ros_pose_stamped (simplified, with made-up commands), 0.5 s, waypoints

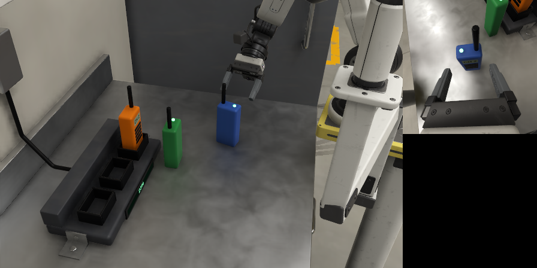R 396 27 126, 5 81 -59, 100 -7 0, 68. Camera 111 872 674, 33 -72 -61, -91 -42 0
pose: {position: {x: 0.3961, y: 0.0268, z: 0.1259}, orientation: {x: -0.653, y: -0.607, z: -0.330, w: 0.310}}
gripper: {position: 0.0677}

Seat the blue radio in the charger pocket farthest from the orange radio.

pose: {position: {x: 0.3961, y: 0.0310, z: 0.1223}, orientation: {x: -0.652, y: -0.608, z: -0.329, w: 0.311}}
